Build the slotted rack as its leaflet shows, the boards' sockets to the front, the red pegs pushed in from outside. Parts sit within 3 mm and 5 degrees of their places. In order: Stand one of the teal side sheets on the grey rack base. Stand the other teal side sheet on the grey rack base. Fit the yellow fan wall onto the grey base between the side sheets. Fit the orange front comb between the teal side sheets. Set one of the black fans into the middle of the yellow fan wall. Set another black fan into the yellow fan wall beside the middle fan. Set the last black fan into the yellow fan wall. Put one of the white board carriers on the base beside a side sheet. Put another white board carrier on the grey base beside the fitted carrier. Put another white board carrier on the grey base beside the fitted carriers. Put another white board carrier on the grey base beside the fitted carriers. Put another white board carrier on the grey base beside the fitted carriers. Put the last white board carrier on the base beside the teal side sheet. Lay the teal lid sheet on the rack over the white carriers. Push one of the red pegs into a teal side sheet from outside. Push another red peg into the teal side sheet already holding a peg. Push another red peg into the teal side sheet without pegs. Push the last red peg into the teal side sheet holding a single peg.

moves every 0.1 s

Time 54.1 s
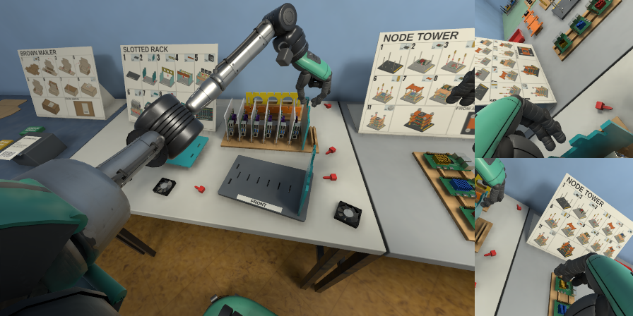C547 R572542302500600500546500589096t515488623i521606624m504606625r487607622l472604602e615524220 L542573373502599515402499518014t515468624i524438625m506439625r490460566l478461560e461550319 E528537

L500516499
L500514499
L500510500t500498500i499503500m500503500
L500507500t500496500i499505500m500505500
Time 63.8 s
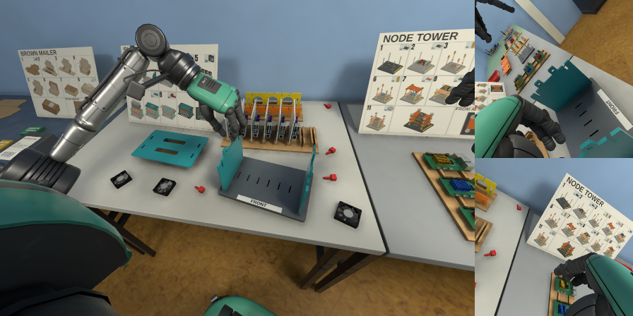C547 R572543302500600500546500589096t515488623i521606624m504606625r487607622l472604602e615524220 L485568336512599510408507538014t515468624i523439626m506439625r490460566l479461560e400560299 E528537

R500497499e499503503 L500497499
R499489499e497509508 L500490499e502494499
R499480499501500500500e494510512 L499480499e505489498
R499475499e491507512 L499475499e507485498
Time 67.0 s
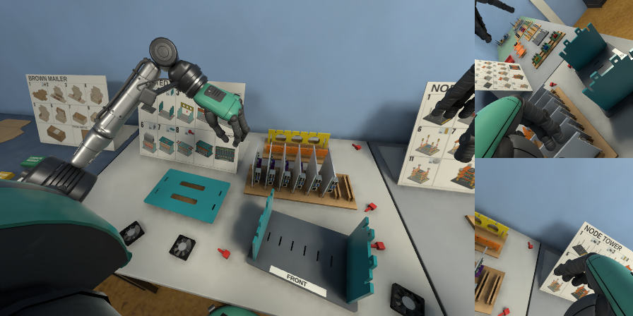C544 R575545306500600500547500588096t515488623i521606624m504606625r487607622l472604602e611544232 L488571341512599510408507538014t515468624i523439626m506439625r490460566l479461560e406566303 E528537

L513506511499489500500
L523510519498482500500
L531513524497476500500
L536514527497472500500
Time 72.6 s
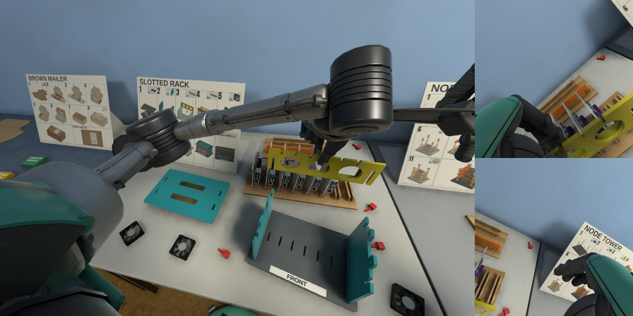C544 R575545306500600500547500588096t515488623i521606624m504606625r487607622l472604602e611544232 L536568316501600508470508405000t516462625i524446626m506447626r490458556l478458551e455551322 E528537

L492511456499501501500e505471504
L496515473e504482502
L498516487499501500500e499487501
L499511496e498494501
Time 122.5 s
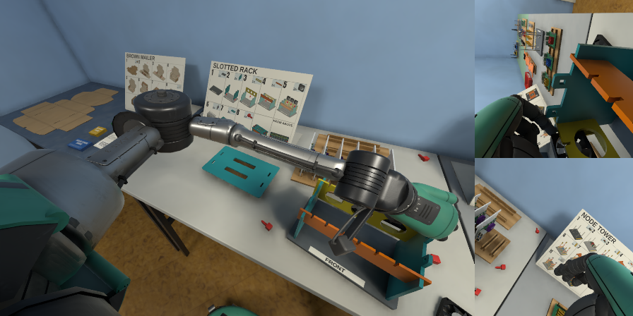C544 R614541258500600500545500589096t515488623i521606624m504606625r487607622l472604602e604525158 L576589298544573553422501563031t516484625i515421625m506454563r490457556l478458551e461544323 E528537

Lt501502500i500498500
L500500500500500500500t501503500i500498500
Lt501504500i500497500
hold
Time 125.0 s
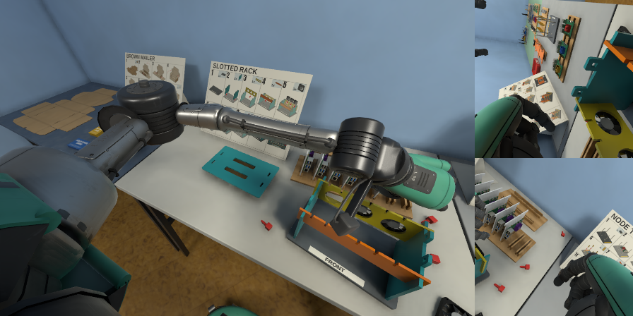C544 R611554259486599497526507596047t515503625i515588625m506543575r490540566l478539560e603525156 L571577307538577551414508551038t518488625i515417625m506455565r490458558l478459553e456541324 E528537

R490553505498475518500t500504500i500495500 L467468554484475497500m500500506r500502506l501502505e458490503
R490555506498474519500t500505500i500497500 L461473555483475497500m500500506r500501503l500501503e456493500
R491555506498474519500t500507500i500493500m500500499r500500499l501500499 L457476553484475497500m500501505e454494497
R490556506498475518500t499500500i500499500r500499500l501500500 L453479550485476498500m500501504r500500502l500500502e454494494
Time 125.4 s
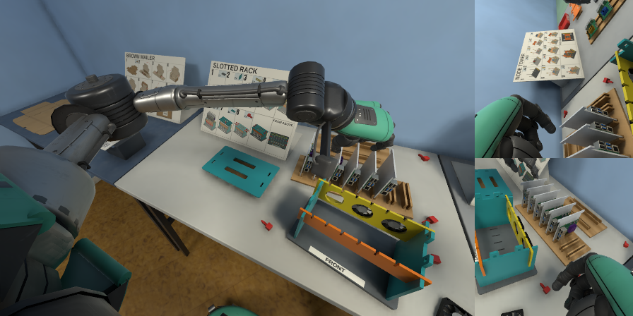C544 R606576261463592484488512598037t515510625i515581626m506543574r490540566l479539559e608529162 L554567328525586543403521515036t515488625i515418625m506456573r490459562l478460556e438537324 E528537

R489556506499475518500t500502500i500497500 L449480547485477498500e455493491
R489555506499475518500t500499500i500503500 L444483543486477499500r500500502e455495488
R489553506498476518500 L441483538487477499500r500500502l501500502e454493484
R491547505498478515500r500501500 L439483533488478499500r500500502
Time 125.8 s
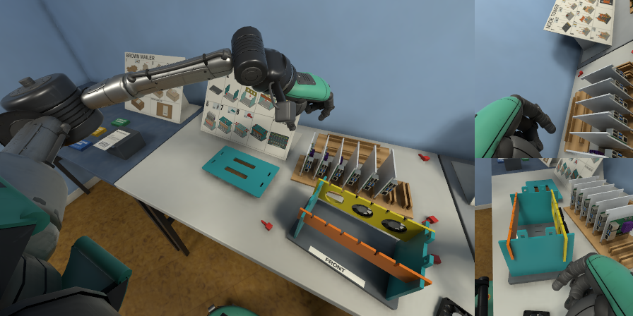C544 R602598262449579466452507588039t515510625i515584626m506543574r490540566l479539560e615540178 L531560344516593532405523479036t515488625i515418625m506456574r490459564l479461559e419535319 E528537

R491540504499481512500 L436483529488478500500
R493530503499486509500 L434483523488479500500r500501501
R495520502500491507500 L433481518489479500500
R497512501500495504500 L432480512489479501500
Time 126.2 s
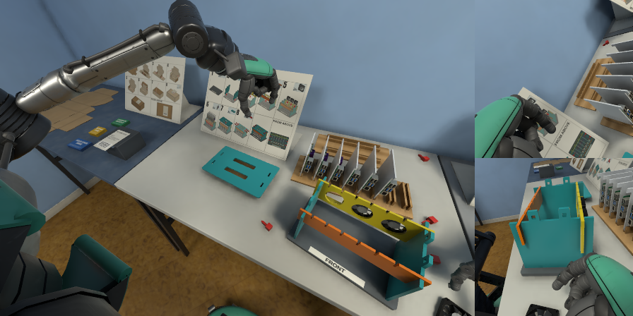C544 R599609263446572456437500578039t515510625i515584626m506543574r490540566l479539560e617551192 L503553352510598520416519448036t515488625i515418625m506456574r490460566l479461559e402533308 E528537

L431479505490479502500
R500501500 L432477498491479502500
L433475492491480502500
L436474485492481502500
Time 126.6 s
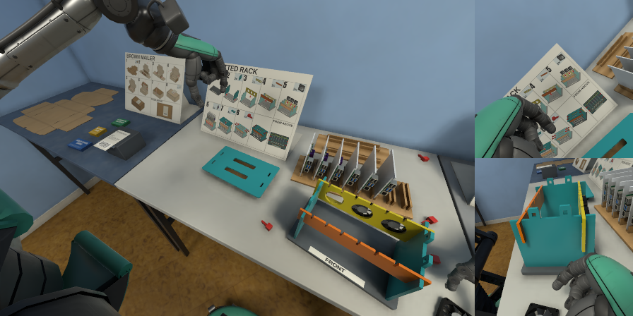C544 R599610263447572455436500577039t515510625i515584626m506543574r490540566l479539560e617552193 L475544350505600509435510425036t515488625i515418625m506456574r490460566l479461559e389532295 E528537

L440474479492482503500
L449480477493484503500
L460490478495487503500
L474502483497491503500e490506482
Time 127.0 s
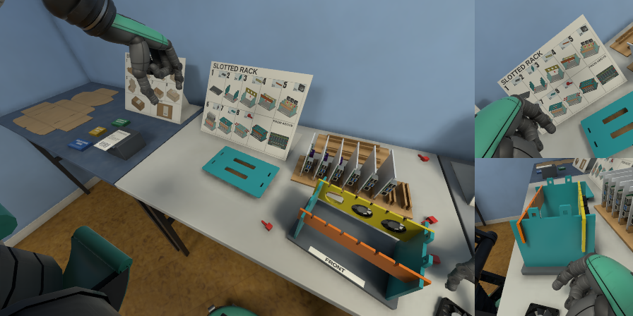C544 R599610263447572456436500577039t515510625i515584626m506543574r490540566l479539560e617552193 L456537341501600502453502412036t515488625i515418625m506456574r490460566l479461559e381532283 E528537

L487511491498496502500
L496513498
hold
hold
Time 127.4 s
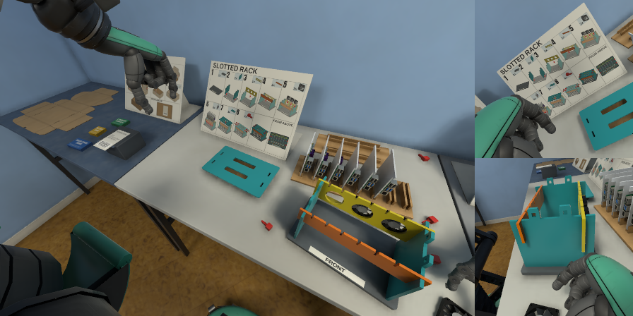C544 R599610263447572455436500577039t515510625i515584626m506543574r490540566l479539560e617552193 L454541339500600500454500411036t515488625i515418625m506456574r490460566l479461559e379534278 E528537

hold
hold
R501508498
R501516497501499501500
R500521497
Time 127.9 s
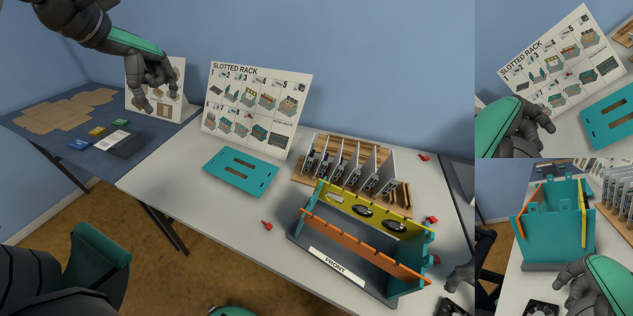C544 R599613263447572456436500577039t515510625i515584626m506543574r490540566l479539560e617553194 L454541340500600500454500411036t515488625i515418625m506456574r490460566l479461559e379534279 E528537

R500520498501500501500
R500517498501500501500
R500513499
R500507500
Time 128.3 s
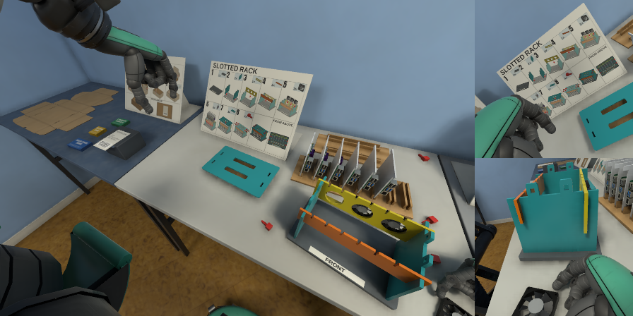C544 R599620262445571456435498576039t516509625i515584626m506543574r490540566l479539560e616556195 L454541340500600500454500411036t515488625i515418625m506456574r490460566l479461559e379534279 E528537

R500504500
Rt497501500
R500503499t496501500
Rt495501500
Rt494501499
Rt495502500i500497500
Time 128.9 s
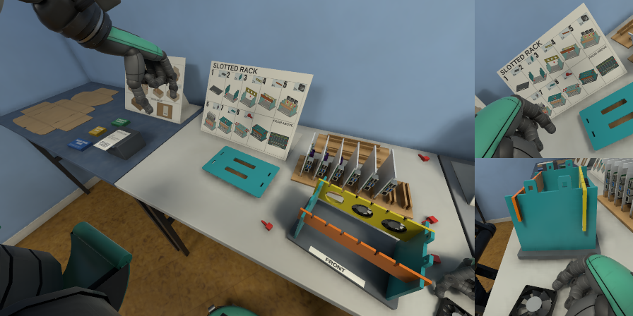C544 R600620262446572456435498576039t519509624i515584626m506543574r490540566l479539560e616556196 L454541340500600500454500411036t515488625i515418625m506456574r490460566l479461559e380534279 E528537

Rt496504500i500495500
Rt496505500 L501500500
Ri499495500
Ri499495500
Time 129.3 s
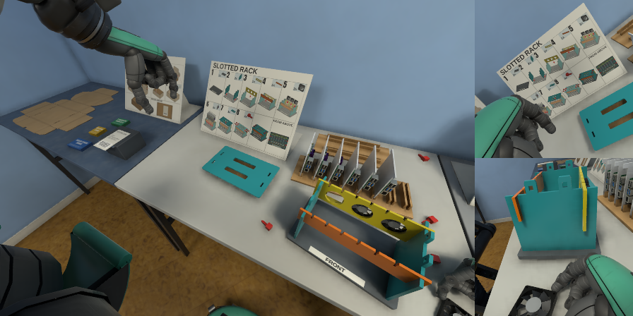C544 R600620262446572456435498576036t519511625i515580626m506543574r490540566l479539560e616556196 L454541340500600500454500411036t515488625i515418625m506456574r490460566l479461559e380534279 E528537

hold
Rt497505500i500495500
Ri500494500
hold
Rt496505500i499494500
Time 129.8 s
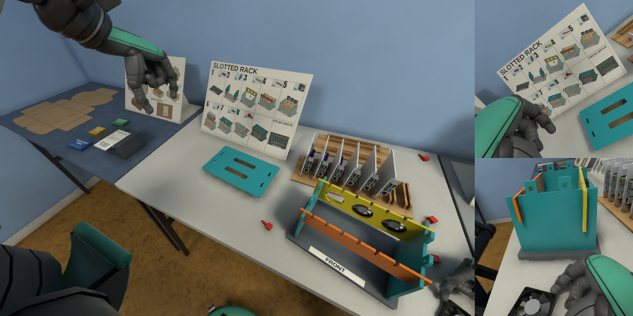C544 R599620262446572456435498576032t519513625i515576626m506543574r490540566l479539560e616556196 L454541340500600500454500411036t515488625i515418625m506456574r490460566l479461559e380534279 E528537

Rt497504500i500495499
Rt497511499i501489498m500500498r500500498l500500498
Rt498517497i502483496m500500497r500500497
Rt498519497i502483496m500500497r500500497l500500497
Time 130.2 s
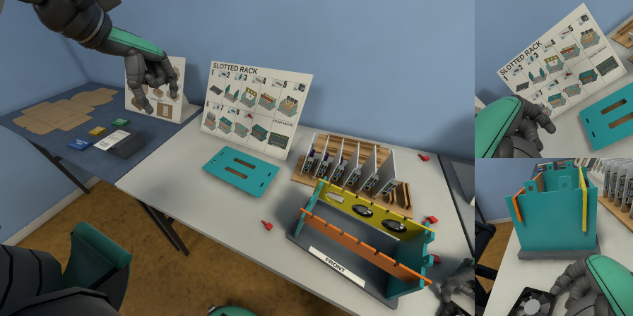C544 R600620262446572456435498576030t519514625i516574625m506544572r490540564l479539558e616556196 L454541340500600500454500411036t515488625i515418625m506456574r490460566l479461559e380534279 E528537

Rt497520497i501482496m500500497r500500497
Rt497519497m500500497r500500497l501501498
Rm500500497r500500497l501501498
hold
Rm500500497r500500497l500500498
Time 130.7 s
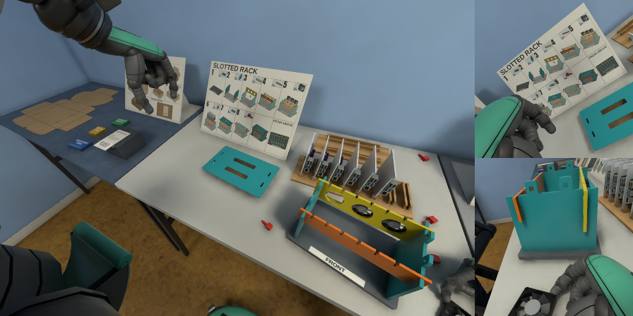C544 R599620262446572456435498576029t519514625i515573625m506544568r490540560l479540555e616556196 L454541340500600500454500411036t515488625i515418625m506456574r490460566l479461559e380534279 E528537

R500501499
R499493499500501499500m500500497r500501497l500500498
R499482500501502499500
R498462502502501498500
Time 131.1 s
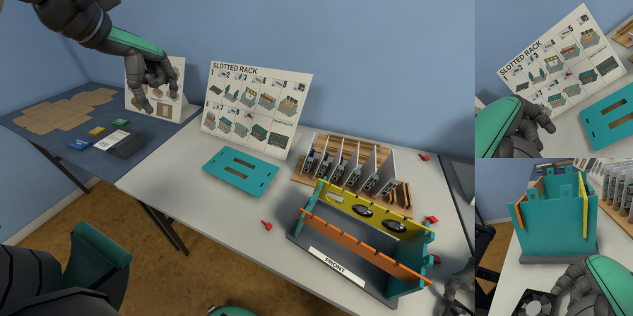C544 R599616262446572457437498577029t516514624i514574625m506544564r491541557l479540552e616554194 L454541340500600500454500411036t515488625i515418625m506456574r490460566l479461559e379534279 E528537

R495446505504500497500t502519497i503482496m500501499r499501499l500501499
R489437511507499494500e503475486
R484437517510499491500
R478440524514499487500m500501499r500502499l500501499
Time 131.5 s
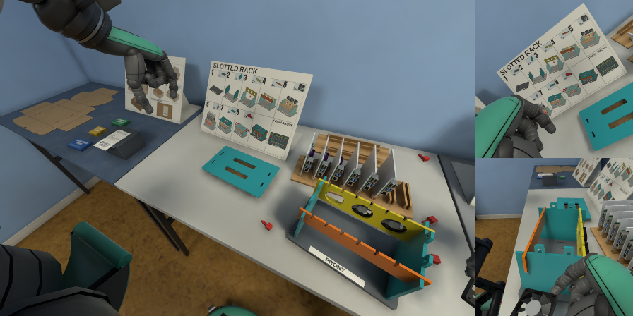C544 R594591268455582466435496576030t517514624i515574625m506545563r490542556l478541552e617545188 L454541340500600500454500411036t515488625i515418625m506456574r490460566l479461559e379534279 E528537

R473444529517498484500
R470447531519498483500
R469450532521498482500
R468457534522498481500
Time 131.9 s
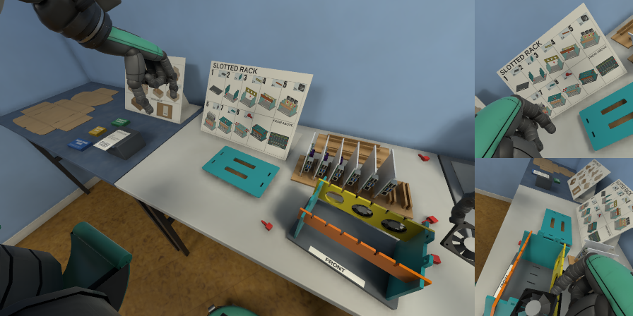C544 R583571282479597490431492572030t517514624i515574625m506545562r490543556l478542551e618541189 L454541340500600500454500411036t515488625i515418625m506456574r490460566l479461559e379534279 E528537

R466466536523498480500
R465480537523498480500e502496524
R466491537523498480500e501498526
R466504537523498479500e500502528
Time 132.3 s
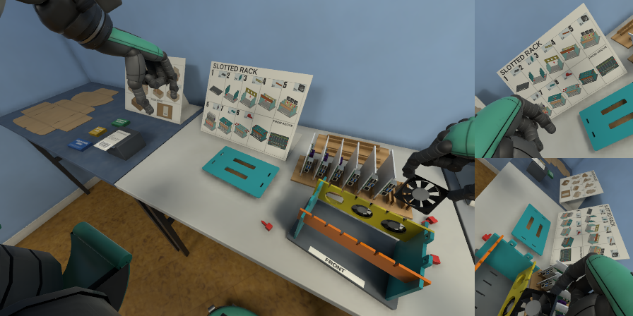C544 R570563298507597521426491567030t517514624i515574625m506545562r490543556l478542551e619540199 L454541340500600500454500411036t515488625i515418625m506456574r490460566l479461559e379534279 E528537

R466514536523498479500
R467519535523498480500
R470522533521498482500
R476524527517498485500
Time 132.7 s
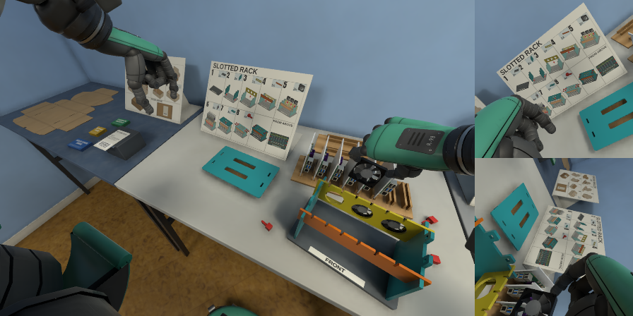C544 R558570313530582549422492562030t517514624i515574625m506545562r490543556l478542551e618544212 L454541340500600500454500411036t515488625i515418625m506456574r490460566l479461559e379534279 E528537

R482526519513499489500t503519497
R491524511508499493500
R497520504
R500512501
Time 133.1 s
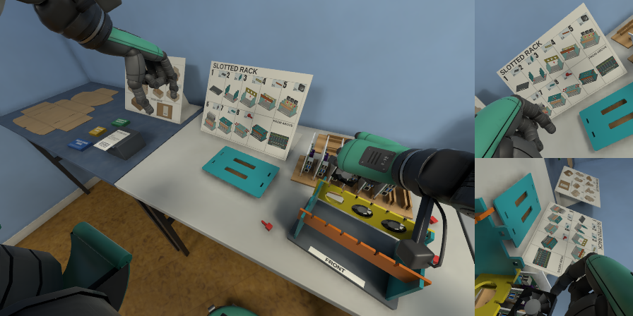C544 R555578318536574557420492560030t519514624i515574625m506545562r490543556l478542551e615551217 L454541340500600500454500411036t515488625i515418625m506456574r490460566l479461559e379534279 E528537

hold
hold
Rt499519497
R500501499
R499504499498500498500
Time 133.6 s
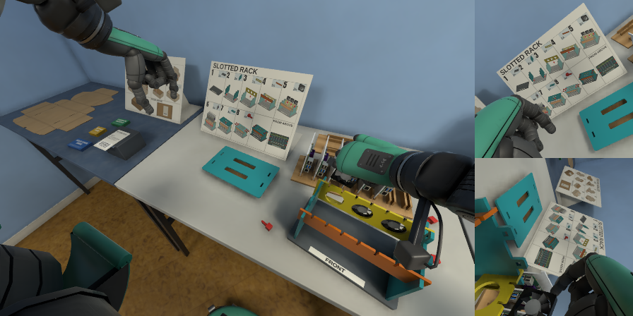C544 R555579318536574557420492560030t519514624i515574625m506545562r490543556l478542551e615551217 L454541340500600500454500411036t515488625i515418625m506456574r490460566l479461559e379534279 E528537

R498508498496500496500
R497513498496500496500
R497517498497499497500
R499516498
